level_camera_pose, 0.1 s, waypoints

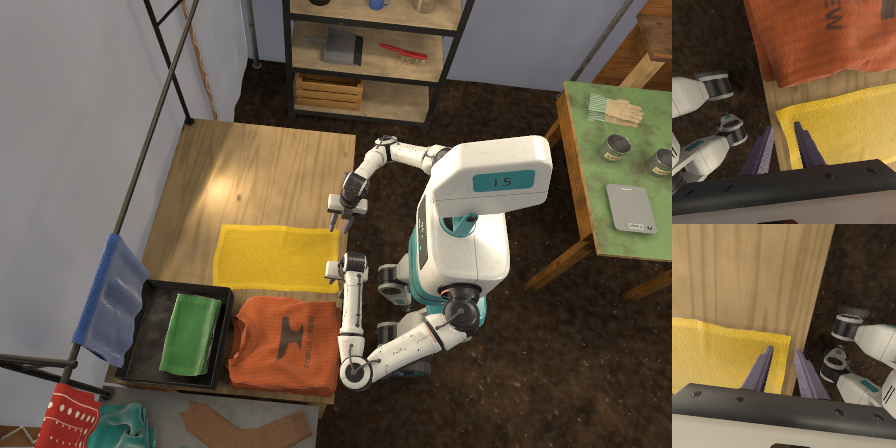R 91 1450 721, -14 98 -12, 99 13 -7, 40. L 89 1450 520, -12 98 14, -99 -13 8, 38. Base. Camera 2304, 5 89 45, 100 -6 0
R523862430486598488599513493040 L522862380488598514401487508038 B500500500

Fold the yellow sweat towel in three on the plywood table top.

R521865430490599495599510492037 L521865380491599507401491508038
